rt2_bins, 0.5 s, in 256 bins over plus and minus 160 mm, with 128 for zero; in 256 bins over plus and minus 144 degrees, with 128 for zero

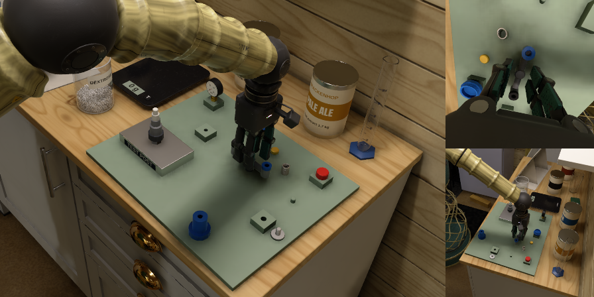R 835 -467 60, 0 1 -100, -99 13 0, 37. Camera 123 -903 827, 60 43 -68, 63 -77 6

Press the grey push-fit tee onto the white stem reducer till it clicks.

0 127 128 120 128 128 128 171
